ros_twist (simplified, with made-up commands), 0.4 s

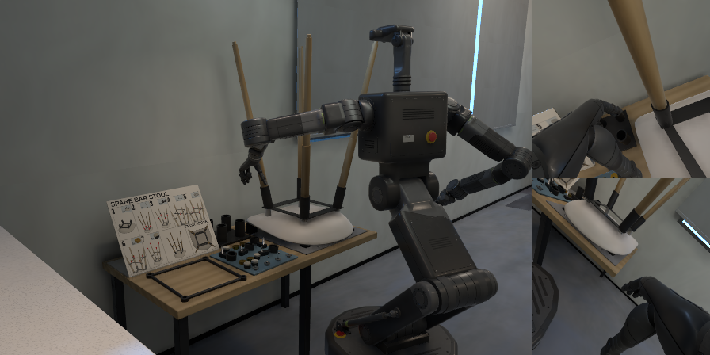R 188 -300 629, 15 8 -99, 85 49 17, 96, tips 15 -12 123, 21 106 124, 4 106 125, -13 107 122, -28 104 102. L 507 383 819, 3 -29 -96, -90 -43 10, 96, tips 15 13 123, 24 -104 125, 6 -106 125, -10 -40 66, -21 -39 60. Base. Camera -1357 1129 1266, 90 -39 -21, -39 -92 0

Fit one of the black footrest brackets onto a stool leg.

right_twist: {linear: {x: 0.000, y: 0.000, z: 0.000}, angular: {x: 0.00, y: 0.00, z: 0.00}}
right_gripper: {position: 0.096}
right_thumb: {thumb_x: 0.000, thumb_y: 0.000, thumb_z: 0.000}
right_index: {index_x: 0.000, index_y: 0.000, index_z: 0.000}
right_middle: {middle_x: 0.000, middle_y: 0.000, middle_z: 0.000}
right_ring: {ring_x: 0.000, ring_y: 0.000, ring_z: 0.000}
right_little: {little_x: 0.000, little_y: 0.000, little_z: 0.000}
left_twist: {linear: {x: -0.041, y: 0.079, z: -0.053}, angular: {x: 0.15, y: 0.09, z: 0.46}}
left_gripper: {position: 0.076}
left_thumb: {thumb_x: 0.000, thumb_y: -0.035, thumb_z: 0.003}
left_index: {index_x: 0.000, index_y: 0.033, index_z: 0.002}
left_middle: {middle_x: 0.000, middle_y: 0.039, middle_z: 0.000}
left_ring: {ring_x: 0.000, ring_y: 0.000, ring_z: 0.000}
left_little: {little_x: 0.000, little_y: 0.000, little_z: 0.000}
cmd_vel: {linear: {x: 0.000, y: 0.000}, angular: {z: 0.000}}
